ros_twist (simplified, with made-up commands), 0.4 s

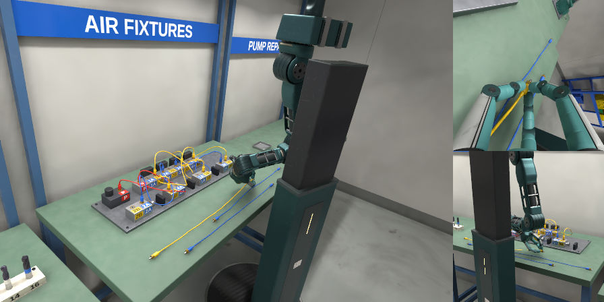R 200 -18 56, 19 -81 -56, -78 -47 42, 9, tips 0 -15 152, 8 5 150, -13 7 152. Base. Camera -656 835 730, 72 -57 -41, -57 -81 12

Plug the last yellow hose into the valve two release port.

twist: {linear: {x: 0.001, y: 0.029, z: 0.039}, angular: {x: 0.12, y: -0.03, z: -0.04}}
gripper: {position: 0.000}
thumb: {thumb_x: 0.000, thumb_y: 0.000, thumb_z: 0.000}
index: {index_x: 0.000, index_y: 0.000, index_z: 0.000}
middle: {middle_x: 0.000, middle_y: 0.000, middle_z: 0.000}
cmd_vel: {linear: {x: 0.000, y: 0.000}, angular: {z: 0.000}}
